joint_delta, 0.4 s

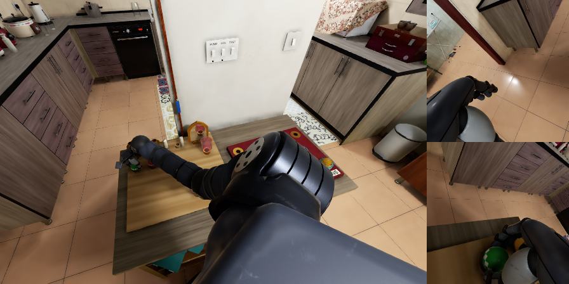R joints 28 13 -1 64 15 -56 -5, 651 -312 38, 0 0 -100, 100 0 0, 36, tips 15 20 125, 24 72 126, 6 72 126, -10 41 66, -22 39 60. L joints 60 92 -67 141 52 -69 69, 400 340 297, 0 0 -100, -98 -20 0, 96, tips 15 12 123, 21 -106 124, 4 -106 125, -13 -107 122, -28 -104 102. Torso joints 815. Base. Head -61 47. Camera 88 -70 726, 33 -60 -73, -88 -48 0

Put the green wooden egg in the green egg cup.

R500500500500500500500483t501510497i499493498m500494497r500500497l501500497 B500500500
